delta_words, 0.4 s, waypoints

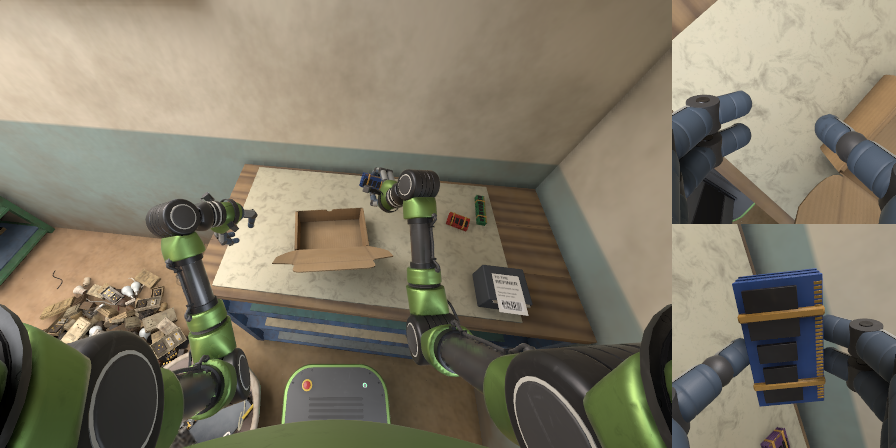R 126 620 573, -22 46 86, 27 -82 51, 39, tips 0 -28 145, 12 29 147, -12 29 147. L -270 629 398, 0 97 26, 76 -17 62, 40, tips 0 29 145, 12 -28 147, -12 -28 147. Base. Head 0 56. Camera 1670, 0 83 56, 100 0 0

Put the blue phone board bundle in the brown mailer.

R left 23 down 29 near 14 tipnear 20 cw 26 tipleft 17 close 15t500516495i500488498m500487497 L right 0 open 1t500499500i500499500m500499500 B500500500 E501500
